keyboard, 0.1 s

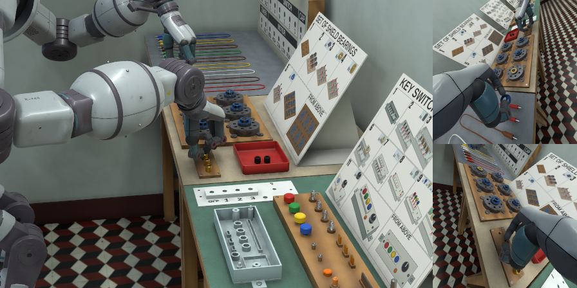R -30 702 1548, 0 100 0, 58 0 81, 0, tips 24 43 134, 27 72 136, 9 54 93. L -109 646 2033, 0 100 0, -70 0 71, 6, tips 24 -38 134, 27 -73 136, 9 -55 82. Base. Camera 707, 0 40 92, 100 1 0

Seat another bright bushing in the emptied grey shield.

R> thumb 0 3 -1 index 1 -2 -1 middle 0 0 -3 L> x6
